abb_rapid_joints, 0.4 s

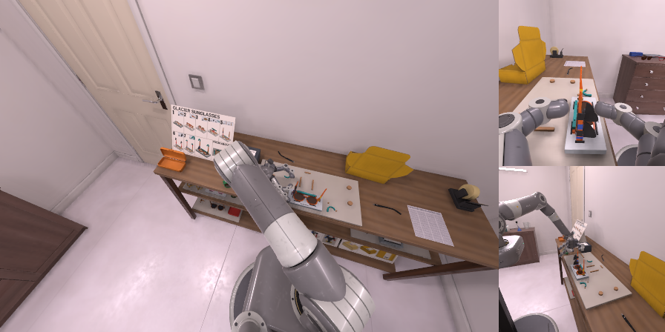R joints -56 70 -22 85 -72 112 -158, 510 107 144, -1 -99 -12, -100 1 0, 35, tips 0 -30 158, 30 124 157, 0 28 160, -30 124 157. Torso joints 857. Base. Camera 11 179 868, 58 18 -80, 30 -96 0
MoveAbsJ [-55.7,70.0,-21.7,84.8,-71.7,111.8,-158.2], vmax, fine, tool0;
g_MoveTo 34.6;
Set_thumb [0.0,-30.2,158.1];
Set_index [30.3,124.1,157.2];
Set_middle [0.0,27.7,160.5];
Set_ring [-30.3,124.3,157.1];
Set_torso [856.5];
Set_base [0.0,0.0,0.0];

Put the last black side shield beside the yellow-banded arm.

MoveAbsJ [-51.8,67.6,-20.9,82.5,-67.9,112.8,-160.0], vmax, fine, tool0;
g_MoveTo 34.8;
Set_thumb [0.0,-30.0,158.2];
Set_index [30.3,124.2,157.1];
Set_middle [0.0,27.8,160.5];
Set_ring [-30.3,124.6,157.1];
